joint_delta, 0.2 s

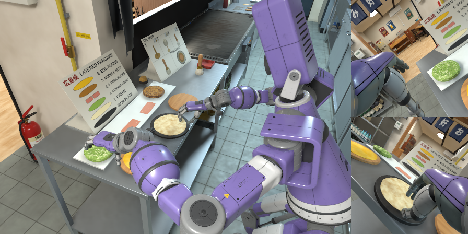R joints 46 51 -37 122 23 -43 34, 521 -141 42, 38 18 -91, 83 38 42, 30, tips 15 24 124, 21 70 125, 4 69 125, -13 70 121. L joints 103 73 -73 107 50 -49 46, 602 336 190, 34 0 -94, -94 0 -34, 96, tips 15 12 123, 21 -106 124, 4 -106 125, -13 -107 122. Torso joints 424. Base. Camera 99 772 824, 37 -71 -60, -88 -47 2

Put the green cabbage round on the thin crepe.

R535510491513545451492505t500498500i500502500m500504500r500502500
